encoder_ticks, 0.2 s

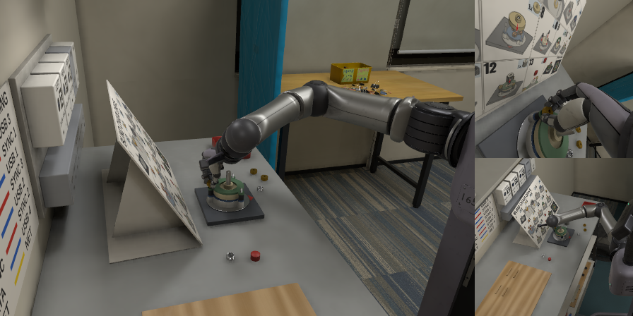R joints 96 78 82 100 -130 -106 112, 445 -463 76, 0 -13 -99, -8 -99 13, 10, tips 13 26 104, 20 48 106, 6 51 105, -9 36 47. Torso joints 656. Base. Camera 872 263 546, -51 -74 -43, -83 56 4
3135,2931,2980,3187,567,842,3323,10,13,26,104,20,48,106,6,51,105,-9,36,47,656,0,0,2048

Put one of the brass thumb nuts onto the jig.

3136,2932,2980,3190,568,841,3318,0,14,38,100,18,41,103,5,44,102,-8,35,47,656,0,0,2048
